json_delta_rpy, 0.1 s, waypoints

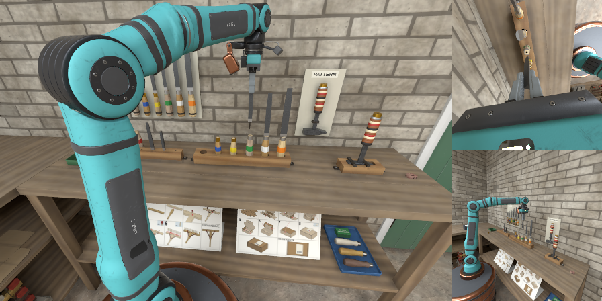R 420 -474 332, 0 1 -100, -92 39 0, 12. Camera -296 -140 507, 83 -26 -49, -31 -95 -1

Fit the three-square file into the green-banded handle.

{"arm": {"position": {"x": -1.2, "y": -3.3, "z": 0.2}, "rotation": {"roll": -0.1, "pitch": 0.1, "yaw": -0.4}, "grip": 0.00}}
